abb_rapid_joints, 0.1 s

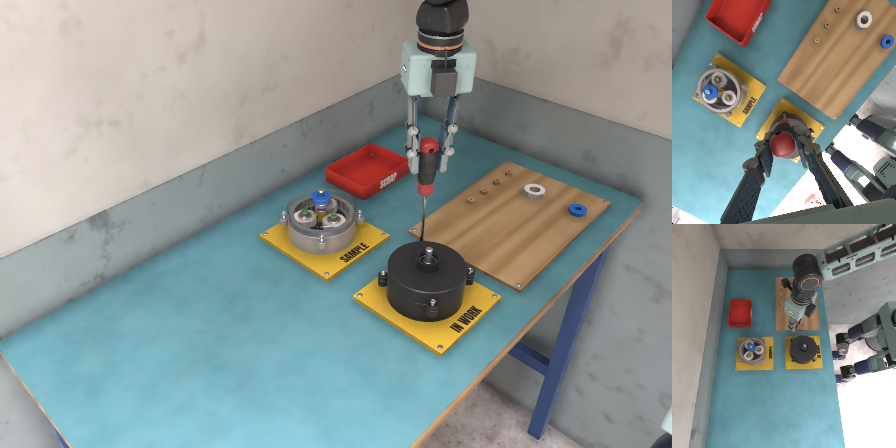R joints 3 26 9 90 -4 64 47, 550 35 1098, 0 0 -100, -64 -77 0, 32. Torso joints 417. Base. Camera 83 720 1583, 56 -57 -60, -72 -70 -1
MoveAbsJ [2.6,26.4,8.8,89.6,-4.4,64.1,47.3], vmax, fine, tool0;
g_MoveTo 31.7;
Set_torso [417.4];
Set_base [0.0,0.0,0.0];

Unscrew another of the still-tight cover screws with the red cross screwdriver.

MoveAbsJ [-1.8,26.2,2.7,89.5,-1.5,64.2,73.4], vmax, fine, tool0;
g_MoveTo 0.2;
